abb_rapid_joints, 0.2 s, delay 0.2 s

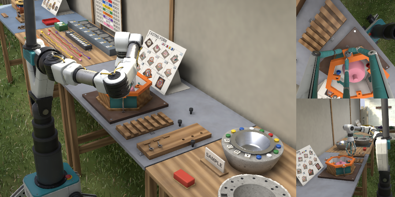R joints 103 75 -84 124 -80 101 128, 368 -281 144, 0 0 -100, -22 98 0, 32, tips 0 -21 199, 20 6 199, -20 17 200. Torso joints 304. Base. Camera -581 -1978 1138, 48 74 -47, 84 -55 -1
MoveAbsJ [103.4,74.7,-83.7,124.0,-79.5,101.4,127.6], vmax, fine, tool0;
g_MoveTo 32.3;
Set_thumb [0.0,-21.4,199.4];
Set_index [19.5,5.7,199.1];
Set_middle [-19.8,16.7,200.4];
Set_torso [304.1];
Set_base [0.0,0.0,0.0];

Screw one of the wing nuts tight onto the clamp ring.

MoveAbsJ [103.1,74.9,-83.5,124.1,-79.5,101.3,130.7], vmax, fine, tool0;
g_MoveTo 31.6;
Set_thumb [0.0,-21.3,199.5];
Set_index [18.4,21.2,199.9];
Set_middle [-16.9,2.8,198.1];
Set_base [0.0,-0.1,0.0];
